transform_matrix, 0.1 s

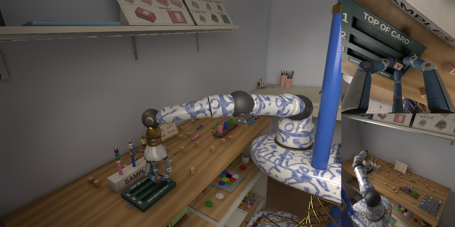R 423 526 36, -3 4 -100, 1 -100 -4, 26, tips 0 -20 145, 19 10 146, -19 10 146. Base. Camera -130 991 546, 66 -68 -32, -74 -67 -9
matrix: 1.000 0.010 -0.026 0.423 0.011 -0.999 0.038 0.526 -0.025 -0.038 -0.999 0.036; gripper: 0.026; thumb: 0.000 -0.020 0.145; index: 0.019 0.010 0.146; middle: -0.019 0.010 0.146
base: 0.000 0.000 0.000

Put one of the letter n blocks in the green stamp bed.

matrix: 1.000 0.010 -0.026 0.423 0.011 -0.999 0.038 0.526 -0.025 -0.038 -0.999 0.037; gripper: 0.030; thumb: 0.000 -0.022 0.146; index: 0.020 0.011 0.146; middle: -0.020 0.011 0.146
